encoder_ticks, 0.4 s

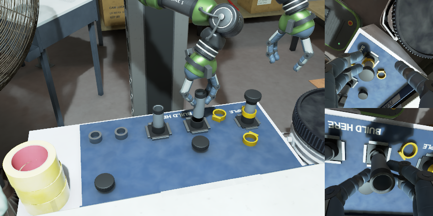R joints -41 10 74 -32 -102 -64, 423 12 108, -2 5 -100, -22 97 6, 21, tips 0 -18 144, 12 20 146, -12 19 146. L joints 2 -16 116 -20 -65 -148, 417 264 199, 0 -1 -100, 86 52 0, 52, tips 0 35 146, 12 -34 147, -12 -34 147. Torso joints 816. Base. Camera 1112 -255 663, -76 17 -63, 22 98 0
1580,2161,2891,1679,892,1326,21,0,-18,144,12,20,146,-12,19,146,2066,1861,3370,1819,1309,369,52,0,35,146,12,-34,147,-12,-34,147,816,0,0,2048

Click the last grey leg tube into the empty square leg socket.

1587,2172,2826,1690,943,1348,6,0,14,126,12,-11,131,-12,-10,132,2066,1861,3370,1819,1309,368,52,0,35,146,12,-34,147,-12,-34,147,816,0,0,2048
